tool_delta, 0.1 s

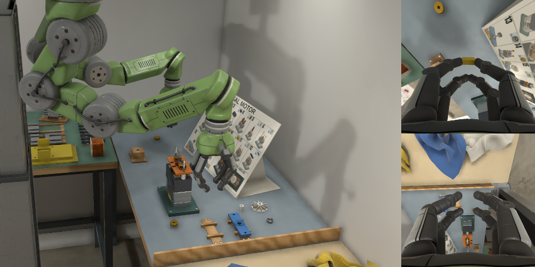R 70 628 1076, 0 100 0, -96 0 -29, 20, tips 18 -18 147, 18 18 146, -18 18 147, -18 -18 147. L -67 756 1741, 0 100 1, 98 0 -18, 19, tips 18 18 146, 18 -17 146, -18 -4 146, -18 7 146. Base. Camera 1703, 3 42 91, 100 -7 0

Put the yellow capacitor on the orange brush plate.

R500500500500500500501t500500500i500500500m500500500r500500500 L477519463500500510485t500488495i498517493m500516492r500485492 B500500500
